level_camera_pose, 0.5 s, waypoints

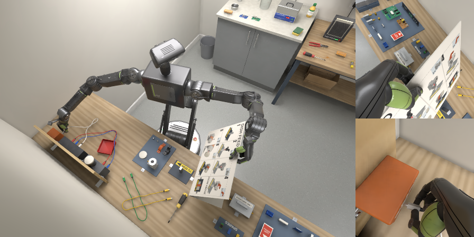R -938 1305 712, 5 91 -41, -84 26 48, 0, tips 16 36 105, 19 56 107, 7 45 63, -10 44 55, -22 42 50. L 221 959 358, -70 72 1, -51 -50 70, 0, tips 22 -46 121, 23 -59 124, 6 -52 122, -10 -43 56, -22 -42 51. Base. Camera 1364, -5 85 53, 100 5 0
R265826428505591459416526548000t500500500i500500500m500500500r500500500l500500500 L555740339430572501449450570000t500500500i500500500m500500500r500500500l500500500 B500500500

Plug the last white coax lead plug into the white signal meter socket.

R272826437505591458416526547000t506524483i507475480m500500499l501501500 L555740339430571501449449570000t497460467i496526486m498518488r500499500l501501501 B500500501
